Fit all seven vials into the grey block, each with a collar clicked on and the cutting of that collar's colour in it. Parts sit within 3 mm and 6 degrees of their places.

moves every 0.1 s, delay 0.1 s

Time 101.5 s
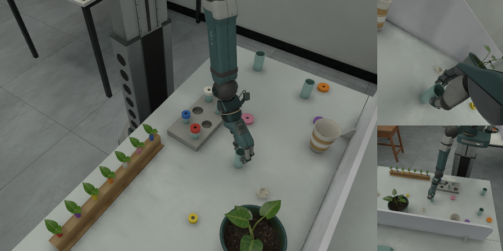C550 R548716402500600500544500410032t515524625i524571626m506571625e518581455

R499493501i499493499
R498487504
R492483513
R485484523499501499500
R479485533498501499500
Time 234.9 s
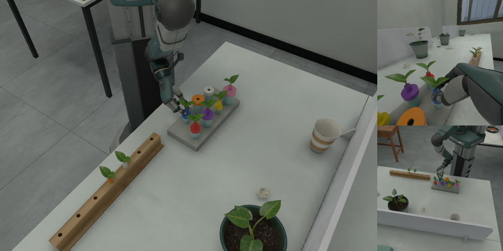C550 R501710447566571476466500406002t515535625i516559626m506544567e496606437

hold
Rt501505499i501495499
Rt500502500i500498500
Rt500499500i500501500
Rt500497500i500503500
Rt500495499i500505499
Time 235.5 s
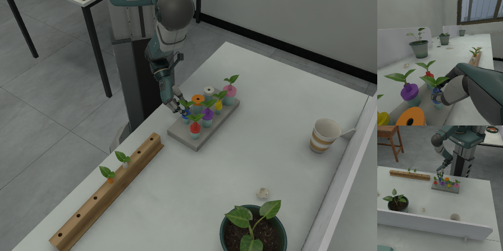C550 R501711447566571476466500406004t516533625i516560626m506544567e495606437

Rt499492499i499508499m500500502
Rt499495500i499505500
Ri499503500
R499499500500500500500m500500502
R495494502500502500500i500499500m500500502
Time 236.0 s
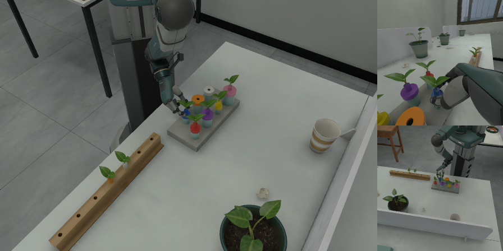C550 R501711447566571476466500406014t515527625i515567626m506544568e495606437

R490489504500503500500m500500502
R484485505500505500500m500500502
R479485504500507500500t500499500i500501500m500500502
R473489500500511500500m500500502
R467495494500514500500m500500502
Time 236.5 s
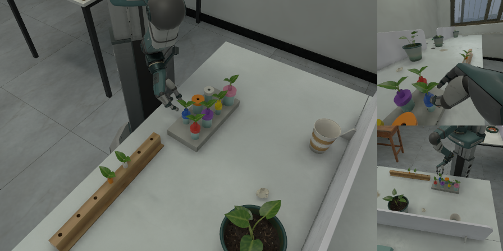C550 R493704448564571470457500410014t515526625i515567626m506543571e490604434

R462499488499516500500m500500502
R460501482499517500500m500500502
R460502475500517500500
R460503469500516500500
R461504465500514500500
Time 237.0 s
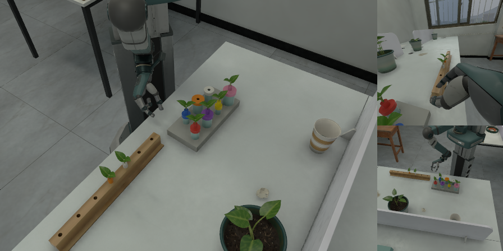C550 R473704438552571452433500426015t515526625i515568626m506543574e466602429

R462504463500513500500
R462505464500511500500
R462506464500510501500
R464505462501508501500
R467504459500507500500
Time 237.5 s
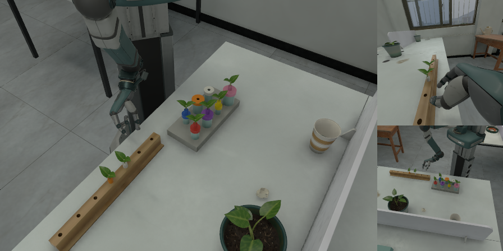C550 R453707418541571442419500442015t515526625i515568626m506543574e447594430

R477504460
R489504463500500500500
R498505472501498501500
R503506483
R503504493500499500500
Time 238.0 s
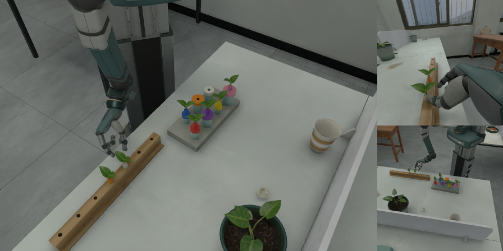C550 R446710400539571441417500444015t515526625i515568626m506543574e443588430

R501501498
R500500500
hold
R501501499
R504506495500499500500
R507511491500498500500
R507513490500498500500
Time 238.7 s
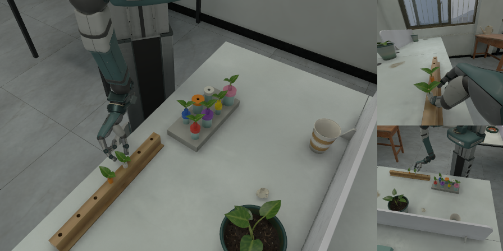C550 R448712397541571442418500443015t515526625i515568626m506543574e445590430

R506510492500498500500
R505508494
R504507494500499500500
hold
hold
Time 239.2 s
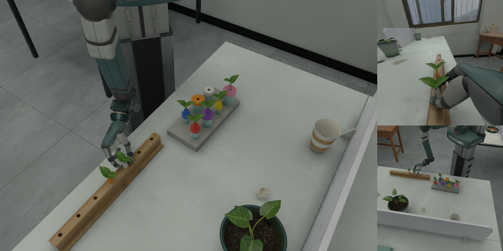C550 R450717393542571443420500441015t515526625i515568626m506543574e448595430

hold
Rt500506500i500493500
hold
Rt500506500i500493500
Rt500506500i501493500
Rt500505500i501493500
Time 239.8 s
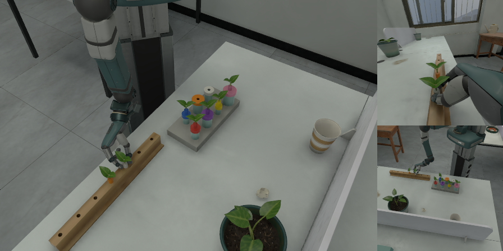C550 R451717393542571443420500440006t515532625i515562626m506543574e448595430

Rt500502499i500497499
Rt501505498i501494497m500500499
Rt501506497i501494497m500500497
R500496500t501508498i501493498
R500487500m500500497
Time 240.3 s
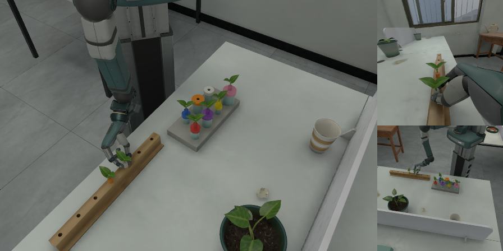C550 R451717393542571443420500440004t515533624i516559625m506543572e448595430

R500478500m500500497
R500472500
R502469501500499500500m500500497
R506467503
R515466509500496500500
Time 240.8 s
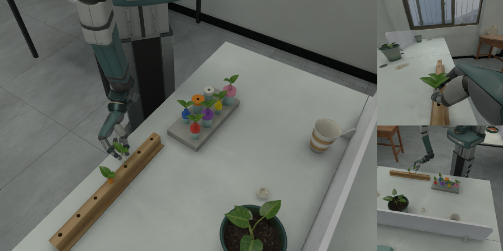C550 R451704394542571443420500440003t515533624i516559626m506544568e448583429

R527466518500494500500
R537468523500491500500
R542471524500490500500
R544476525500489500500m500501499
R546480526500488499500
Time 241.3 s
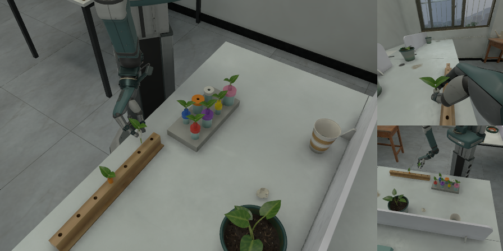C550 R467687404549571450429500430003t515533624i516558626m506544568e457567430

R546484529500487499500
R544488534499487500500
R540495540499487500500
R534501544500488499500
R529505547500488499500
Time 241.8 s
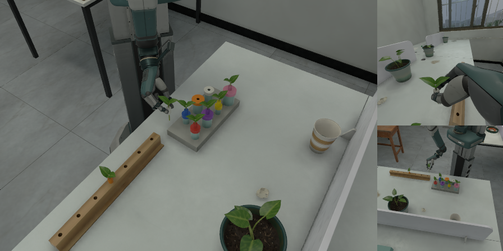C550 R489681423559571462447499415003t515533624i516558626m506545567e476565432

R525509549500488500500
R524511550500486500500
R525511550500485499500
R527510548500483499500
R529508544500482500500
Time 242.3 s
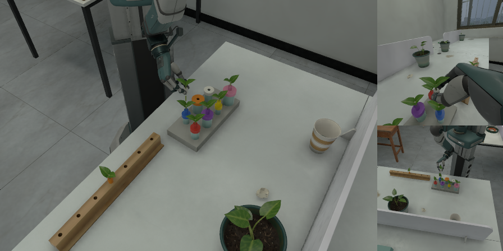C550 R502686450567571478469500405003t515533624i516558626m506545567e496582435

R531507540501481500500
R532508537501481499500
R531510533500481499500
R530513529500482500500
R524516522500486500500
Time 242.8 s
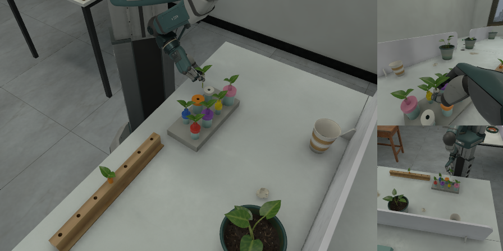C550 R518690470571571502503500400003t515533624i516558626m506545567e520593451

R514516514500492500500
R506512506
R502506502501499500500
hold
R500500500500500500500
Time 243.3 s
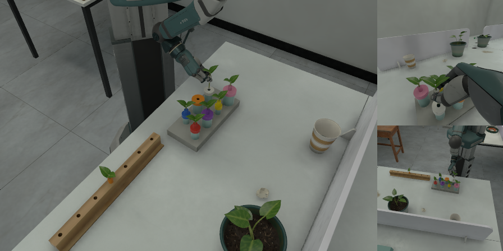C550 R524696476570571510513500401003t515533624i516558626m506545567e528597460

hold
R500502500
R500505500
R500509500
R500513500
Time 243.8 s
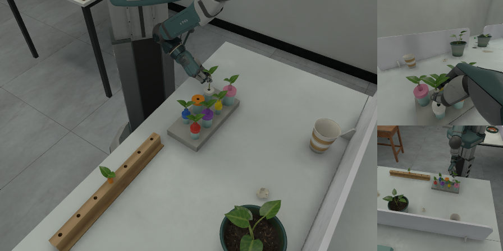C550 R524698476570571510514500401003t515534624i516558626m506545567e528598460

R500514500
R500514500
R500513500
R499512500
R500511500
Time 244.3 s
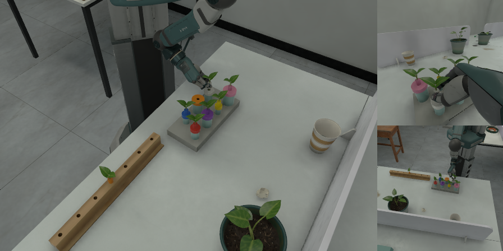C550 R524705476570571510514500401003t515534624i516558626m506545567e528604461

R500510500
R500507500
hold
hold
hold
Rt500503499i501497499
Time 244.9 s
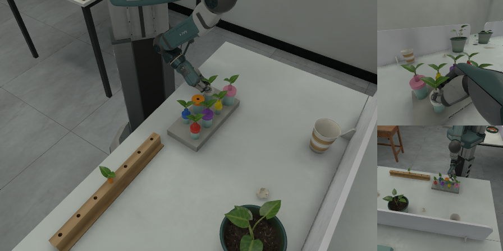C550 R524709476570571510514500401003t515533624i516559626m506545567e527608461

Rt500501500i500499500
Rt500498500i500502500
Rt500496500i499504500
Rt500493500i499508500m500500502
Ri499507500
Rt500497500m500500502
Ri500501500m500500502
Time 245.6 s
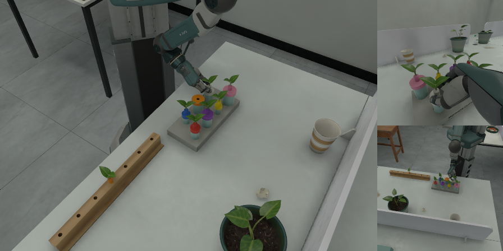C550 R524709476570571510514500401014t515527625i515566626m507545568e527608461

Rt500501500m500500502
Rm500500502
R496496500500501500500m500500502
R490490499500503500500m500500502
R484486497500505500500m500500502
R479485496500507500500
R474488492500511500500t500499500i500501500m500500502
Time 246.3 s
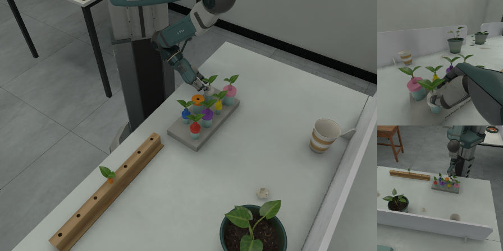C550 R520705475570571507510500400013t515527625i515567626m507544572e525607458

R469495486500515500500
R466501482500517500500
R465505480499519500500m500499501
R466507478499520500500
R466507477500520500500
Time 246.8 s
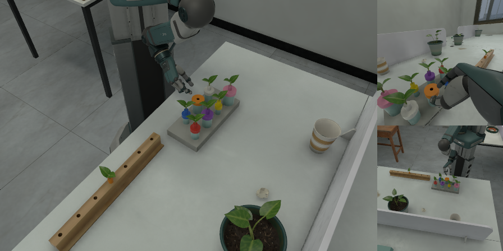C550 R504703467570571488483500402015t515526625i515568626m507544574e507611445

R466507474500520500500
R466506472500520500500
R464505470500520500500
R462504467500519501500
R460504464500519501500
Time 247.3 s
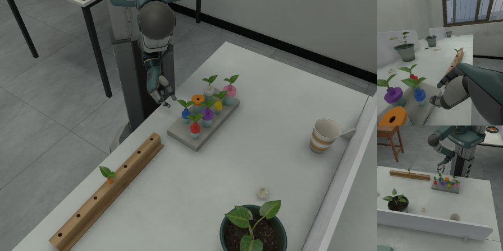C550 R486706452561570464449500414014t515526625i515568626m507543574e480611433

R458504463500518500500
R457504464500517500500
R455504464500516501500
R456504463500514501500
R457504462500512501500
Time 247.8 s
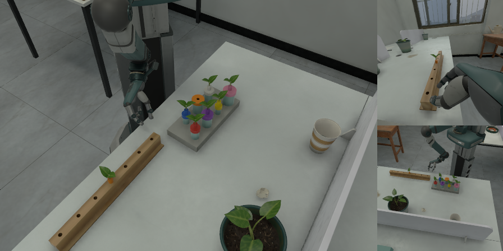C550 R463709432546570446424500435014t515526625i515568626m507543574e454602430

R459503460500510500500
R461502457500508500500
R466500454501506500500
R472498451
R479497450500501501500
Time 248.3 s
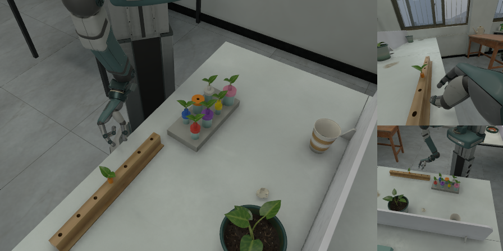C550 R443710409537570439414500449014t515526625i515568626m507543574e440591431

R486498450
R493499458500499500500
R498502472500498500500
R500503484
hold
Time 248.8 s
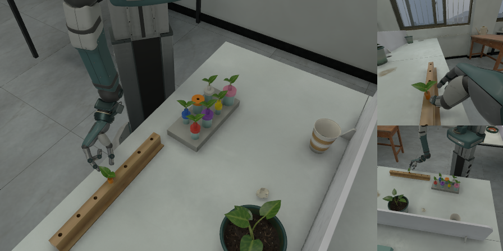C550 R437710386537571439415500448014t515526625i515568626m507543574e440587431

hold
R500500501
hold
R502504498
R504509493500499500500
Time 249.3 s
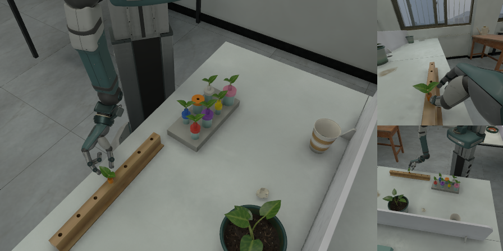C550 R437711384537570439415500448014t515526625i515568626m507543574e440587431

R506512491500498500500
R506511491500498500500
R506509492500498500500
R505508493
R503506496500499500500
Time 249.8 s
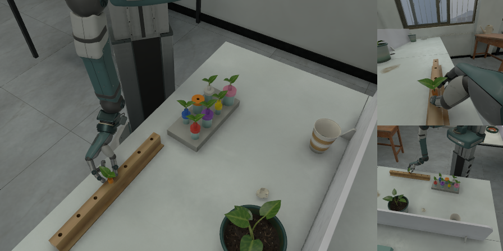C550 R440716380539571441416500445014t515526625i515568626m507543574e443593431

hold
hold
Rt500506500i500493500
hold
Rt500506500i501493500
Rt500505500i501492500
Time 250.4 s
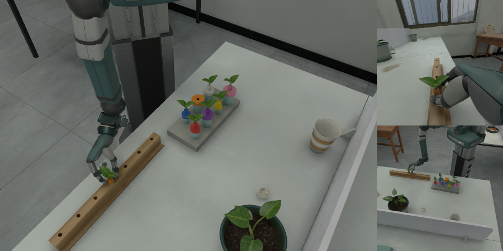C550 R441717379539571441417500445008t515530625i515563626m507543574e443594430

Rt500505500i501493500
Rt500503499i501495498
R500499500t500506498i501494497m500500497
R500492499
R500483499m500500497
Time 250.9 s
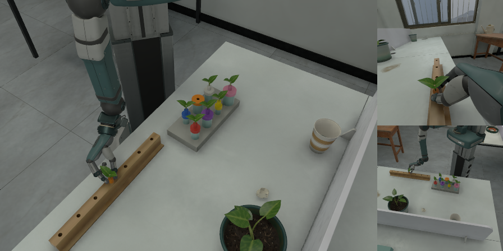C550 R441717379539571441417500445004t515532625i516559626m507543574e443594430

R500475500m500500497
R500471501
R502470504m500500497
R504471509
R508476525m500500497
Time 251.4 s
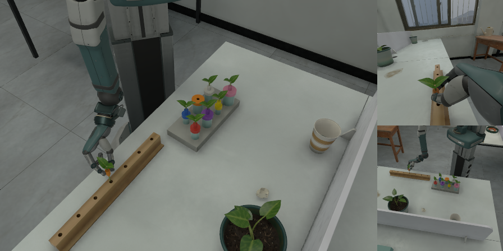C550 R441704380539571441417500445003t515533625i516559626m507544569e443581430

R510481541
R511488551
R510493554500501500500
R510497555
R511498555
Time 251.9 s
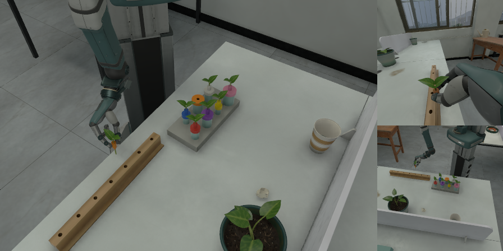C550 R445695401539571441416500445003t515533624i516559625m507544567e443574431

R514499554
R518499553500499500500
R524499550500496500500
R529499548500494500500
R535499543500490499500
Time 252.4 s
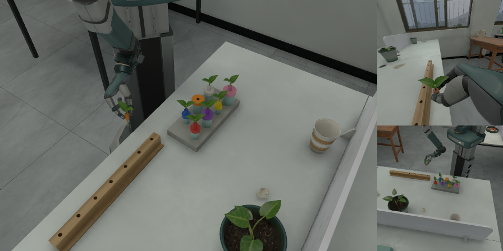C550 R453694429539571442417500444003t515533624i516559625m507544567e444585430

R540499537500487499500t501505499
R543499529500483500500
R544499523500481500500
R543499518500481499500
R541499515500481499500
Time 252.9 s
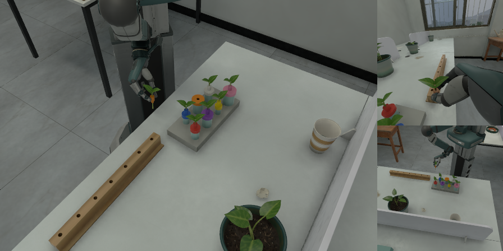C550 R474693448553571454434500425003t515533625i516559625m507544567e465599429

R540499512500481499500
R541499511500481500500
R541499510500481500500
R542499511500481500500
R540500511500483499500
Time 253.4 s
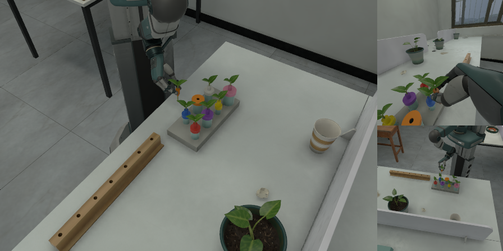C550 R496693455565571474464500407003t515533625i516559625m507544567e494598435

R536502511500485499500
R527504510500488500500
R516505508500492500500
R507503504
hold
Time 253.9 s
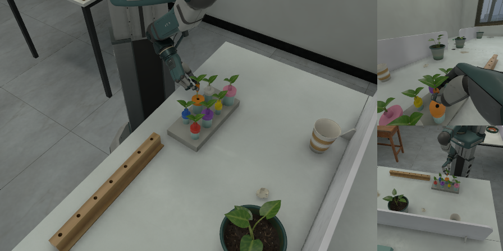C550 R512694461570571491487500401003t515533625i516559625m507544567e512595444

R501500500t502505498i500496499
hold
hold
R499504500
R499508500
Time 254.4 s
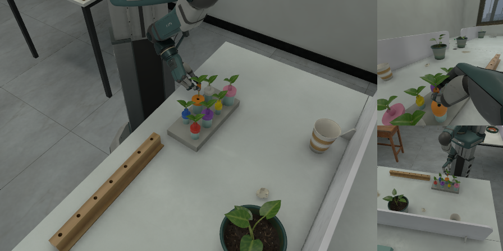C550 R513694461570571492488500401003t517534624i516559626m507544567e513595445

R499511500
R500513500
R500514500
R500514500t500504499i501494498
R499513500
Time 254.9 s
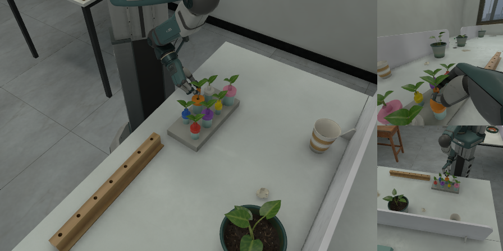C550 R513700461570571492488500401003t517534624i516559626m507544567e513601446

R499512500
R499511500
R500509500
hold
R500501500
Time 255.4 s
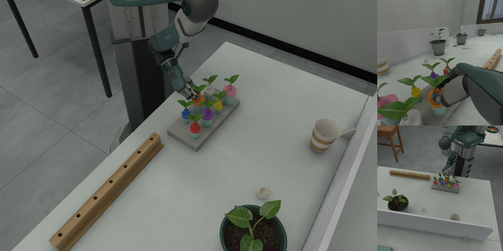C550 R512707461570571492488500401003t517533624i516559625m507544567e512606446

hold
hold
Rt499502499i500498499
Rt500499500i500500501
Rt500498500i500502500
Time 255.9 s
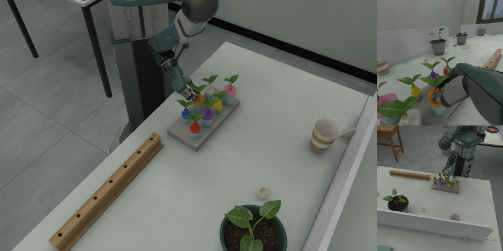C550 R512707461570571492488500401003t516533624i516559625m507544567e512606446

Rt501496500i500504500
Rt500494500i500507499m500500502
hold
Rt499498500
Ri499501500m500500502
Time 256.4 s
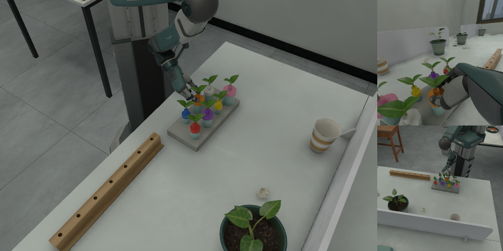C550 R512707461570571492488500401013t516527624i516566625m507544568e512606446

R497497500500501500500
R492492501500502500500t499500500m499500502
R485486502500504500500m499500502
R479480502500507500500
R473476498500510500500m500500502
